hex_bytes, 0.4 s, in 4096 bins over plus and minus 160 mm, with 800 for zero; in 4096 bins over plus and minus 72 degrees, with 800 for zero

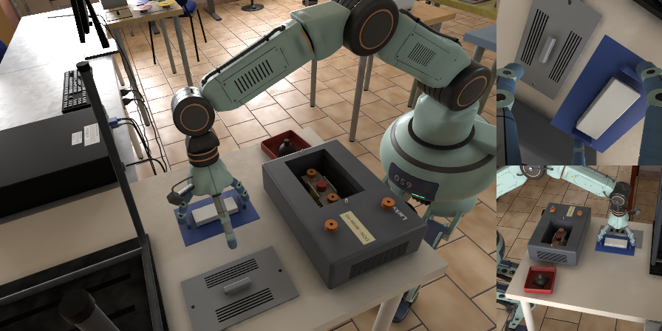R -112 553 473, 7 98 -18, -38 19 91, 142, tips 0 -85 145, 76 42 144, -76 43 144. Base. Camera 664, -6 65 76, 100 9 0

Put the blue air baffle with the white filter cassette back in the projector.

4E07A553882578D61A0008008008007F280180081D807802800800800
